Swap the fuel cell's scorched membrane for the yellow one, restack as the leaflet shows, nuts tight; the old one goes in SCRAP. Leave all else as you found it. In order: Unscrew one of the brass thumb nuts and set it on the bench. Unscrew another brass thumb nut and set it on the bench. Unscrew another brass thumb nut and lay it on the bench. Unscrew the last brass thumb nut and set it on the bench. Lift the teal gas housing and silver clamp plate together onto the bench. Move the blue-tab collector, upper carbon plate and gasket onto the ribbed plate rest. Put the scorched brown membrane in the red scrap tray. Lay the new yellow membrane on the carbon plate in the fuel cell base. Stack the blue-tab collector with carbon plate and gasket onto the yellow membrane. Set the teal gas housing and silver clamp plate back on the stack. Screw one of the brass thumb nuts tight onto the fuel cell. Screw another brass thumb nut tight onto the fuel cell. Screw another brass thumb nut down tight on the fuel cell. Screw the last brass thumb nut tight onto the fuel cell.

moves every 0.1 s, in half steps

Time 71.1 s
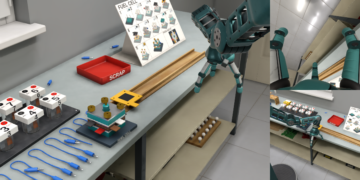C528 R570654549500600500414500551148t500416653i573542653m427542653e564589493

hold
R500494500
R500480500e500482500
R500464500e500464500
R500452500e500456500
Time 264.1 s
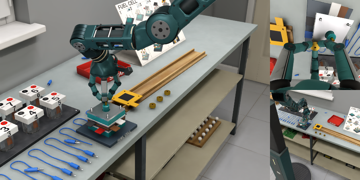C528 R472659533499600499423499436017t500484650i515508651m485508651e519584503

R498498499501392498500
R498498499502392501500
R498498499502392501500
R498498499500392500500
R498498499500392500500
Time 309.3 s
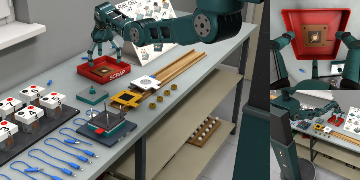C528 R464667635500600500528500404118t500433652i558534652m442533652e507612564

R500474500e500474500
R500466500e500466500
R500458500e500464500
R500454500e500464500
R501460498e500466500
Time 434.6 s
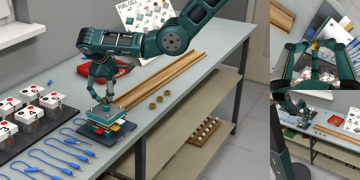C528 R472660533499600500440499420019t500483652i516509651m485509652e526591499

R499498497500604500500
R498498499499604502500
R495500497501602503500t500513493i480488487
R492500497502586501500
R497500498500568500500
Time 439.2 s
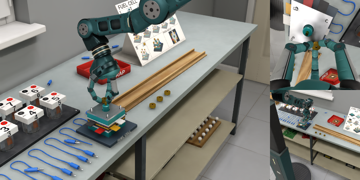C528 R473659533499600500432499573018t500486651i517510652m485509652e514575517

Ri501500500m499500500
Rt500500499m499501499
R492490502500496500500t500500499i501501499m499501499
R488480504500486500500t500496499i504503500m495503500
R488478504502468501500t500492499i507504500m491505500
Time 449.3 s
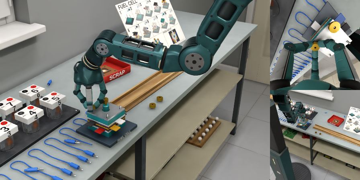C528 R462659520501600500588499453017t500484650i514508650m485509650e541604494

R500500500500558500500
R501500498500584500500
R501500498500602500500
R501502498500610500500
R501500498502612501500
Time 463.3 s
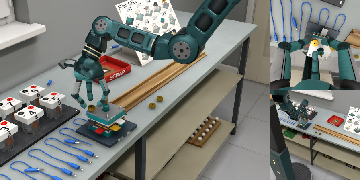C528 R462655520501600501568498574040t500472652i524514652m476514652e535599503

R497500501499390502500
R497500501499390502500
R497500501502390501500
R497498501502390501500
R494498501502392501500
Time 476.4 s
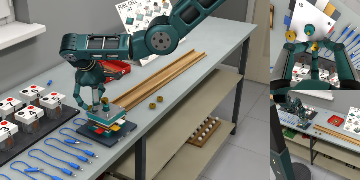C528 R463660519497600500432498427017t500484650i514508650m485509651e516587495

R497496501498610503500
R497496501497610505500
R499496502497612505500
R499496502495612504500
R499496502493612503500
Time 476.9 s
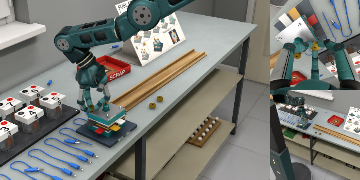C528 R463660519495600502401495512017t500484650i514508650m485509651e506574505

R499496502493612503500
R499496502494612501500
R498496503494612501500
R498496503496612500500
R499496502497612501500
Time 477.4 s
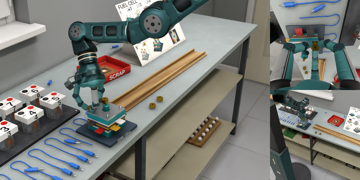C528 R462660519498600502461497592017t500484650i514508650m485509651e516584509

R501496503497612501500
R501496503499612502500
R501496503499612502500
R502496501501614503500
R503496502501614506500
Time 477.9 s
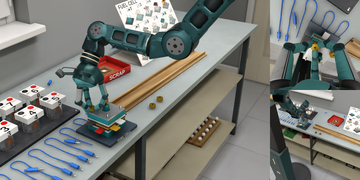C528 R462660519503600501568497573017t500484650i514508650m485509651e533598504

R503496502501612506500
R502496501502608504500
R502496501502592504500
R502494501502572504500
R500494500501540503500
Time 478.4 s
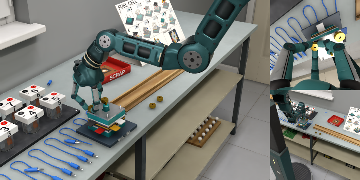C528 R462660520502600499600498492017t500484650i514508650m485509651e541603496

R500496500501514503500
Rt500537471i456475450
hold
R500494500502500501500t500530480i462479466m539478464
Rt500511494i485491491m516491491
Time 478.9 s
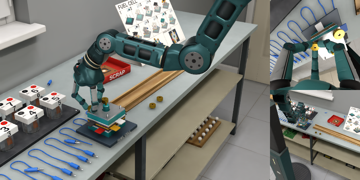C528 R462660520501600500599499485017t500484650i514508650m485509651e542604496

Rt500499500i500500501m500500501
R500496500t500499500i501500500m499500500
R500496500t500499499i501500499m499500499
R500490500500494500500t500499499i501500499m499500499
R500482500500484500500t500494500i505503499m495503499
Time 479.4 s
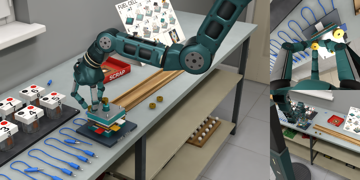C528 R462659519501600500599499486023t500481650i517510651m483510652e542604496

R500482500500464500500t500491502i507504501m493504501
R503488499501442498500t500493502
R502494501501418498500t500496502
R502498501498400499500i502501501
R499498502497392501500
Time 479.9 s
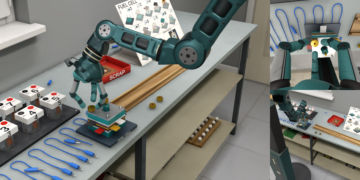C528 R463655519501600501588498548039t500472652i524514652m476514652e538601500

R499500502500392500500t500499500
R497500501500390500500
R497500501500390500500
R496498502501390503500i501500500
R496498502501390503500
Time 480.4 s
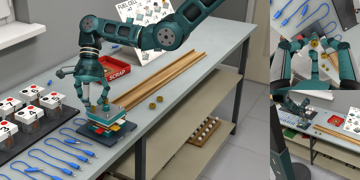C528 R462655520499600502503498600040t500471652i524514652m476514652e523590508

R494500501502390501500
R496500500502390501500
R497498498504392500500
R498498499504390500500
R498500499503390499500
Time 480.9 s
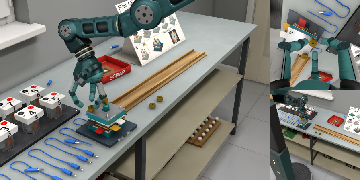C528 R461655520496600502415495553041t500471652i525514652m476514652e507574508

R498500499503392499500
R501500498504392498500
R504500498504392498500
R504500498502390497500
R506500499502390497500
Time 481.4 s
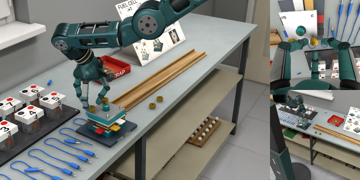C528 R461655520497600499411497454041t500471652i525514652m476514652e510581498

R506500499502390497500
R506500499502392497500
R504500498501390498500
R503502499500390500500
R503502499500390500500
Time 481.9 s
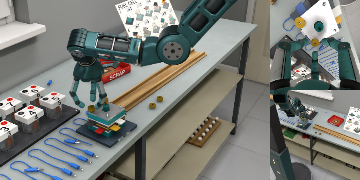C528 R462655519500600498495498400041t500471652i525514652m476514652e526596492

R503500499500392500500
R502500501500390500500
R502500501500392500500
R501500503502410501500
R501500503501432503500
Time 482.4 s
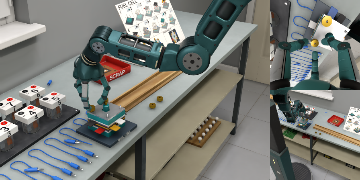C528 R462655519501600500580499440041t500471652i525514652m476514652e539603493

R500500500499460502500
R500500500500486500500
hold
hold
R500516500t500505500i495497500m504498500
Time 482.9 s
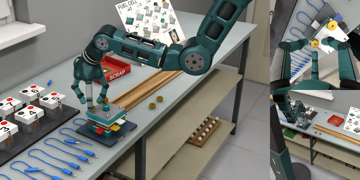C528 R462655519501600500590499456041t500471652i525514652m476514652e541604494

R502530501t500511500i490495500m509495500
R502522501t500512500i490494500m510494500
R500508500500506500500t500503499i496498499m504498499
R500500500500528500500t500507497i490494495m510494495
R500500500500556500500t500512493i483490490m517490489
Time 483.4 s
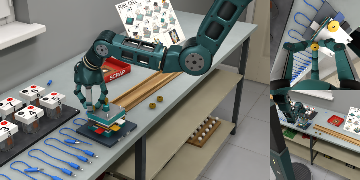C528 R463660519501600499585499447022t500480652i516509652m483510652e541604493

R500500500500582500500t500516492i481489488m520488487
R500500500500600500500t500510496i489493494m513492493
R501502498500610500500t500509496i488493493m515491492
R501500498502614501500t500508496i488493493m513492493
R498500499502612501500t500510495i486492491m516491491
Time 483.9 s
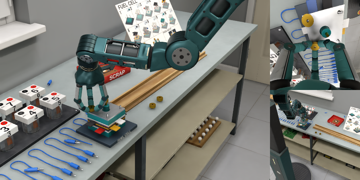C528 R463660519500600499509499400019t500482651i515509651m484509651e529598492

R498500499499610502500t500512494i484491490m517490490
R498500499501612503500t500513494i482490489m519489489
R500500500501612503500
R499498502498610503500
R499498502497610505500
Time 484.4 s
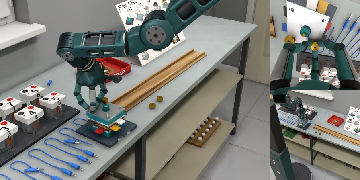C528 R462660519497600500418498443019t500483651i515509651m484509651e512584497

R499498502497610505500
R499498502495612504500
R499498502495612504500
R499498502493612503500
R499498502494612501500
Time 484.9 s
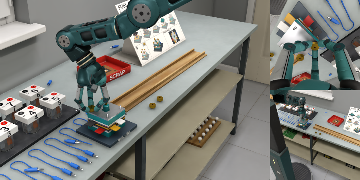C528 R462660519496600502409495542019t500483651i515509651m484509651e506574507

R499500502494612501500
R499500502494612501500
R501500503496612502500
R501500503497612501500
R499500502497612501500
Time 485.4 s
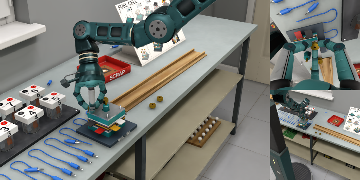C528 R462660519499600502481497598019t500483651i515509651m485509651e520587509

R499500502497612501500
R501500503499612502500
R503500499501614503500t500515493m518489489
R500500500502616504500
R500500500501612503500
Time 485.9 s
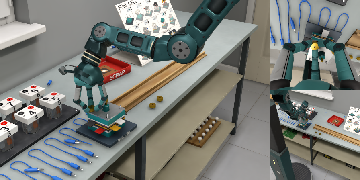C528 R462660520503600501582497557019t500482652i515508651m485509651e536600502

R500500500502610504500
R500500500502594504500
R500500500502572504500
R500498500502542504500
Rt500515492i483490490m518488489
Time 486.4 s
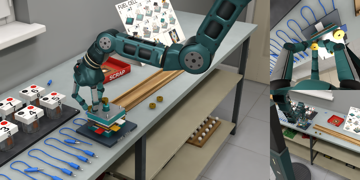C528 R463660519502600500599498489019t500482652i515508651m485509651e542604496

Rm517488489
Rm517488489
R499498502500502500500i483489490m517488489
Ri483489490m517488489
Rt500508497i491494496m509494495
R500500500t500499500i499500500m501500500
Ri501500500m499500500
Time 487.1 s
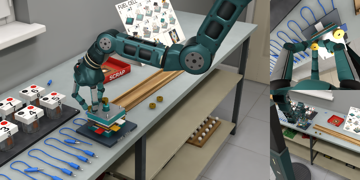C528 R462660519501600500599499486020t500481652i515509652m484509652e542604496

R500500500t500498500i501501500m499501500
R500494500500498500500t500498499i501501499m499501499
R500484500500492500500t500498499i502501499m498501499
R500480500500476500500t500493500i507504500m493504500
R500482500500454500500i507504501
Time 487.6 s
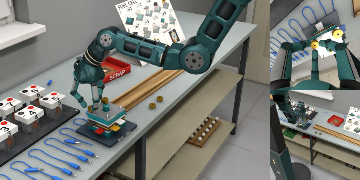C528 R462657519501600500600499494028t500477651i519511651m481511651e542604496

R500488500500430500500t500495501m495503501
R499496502500406500500i503502501
R499500502498394499500
R499500502500390500500
R499500502500390500500
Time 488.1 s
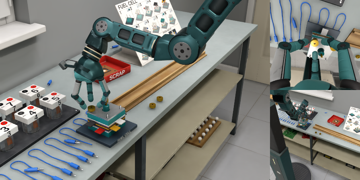C528 R463655520501600501576499565040t500472652i524514652m476514652e534599503

R497500501500390500500
R496498502500392500500
R497498501501390503500
R494500501501390503500
R494500501502392501500
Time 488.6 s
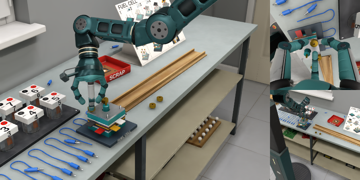C528 R462656520498600502482498598040t500472652i525514652m476514652e517585510

R496498500504392500500
R498500499504390500500
R498500499503390499500
R499498497503390499500
R501498498503390499500
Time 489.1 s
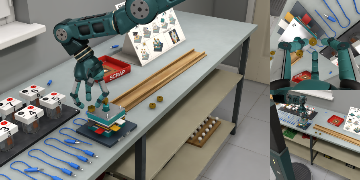C528 R461655520496600501406495535040t500472652i525514652m476514652e505572506

R504500498504392498500
R504500498504392498500
R504502498502390497500
R506502499502390497500
R506500499502392497500
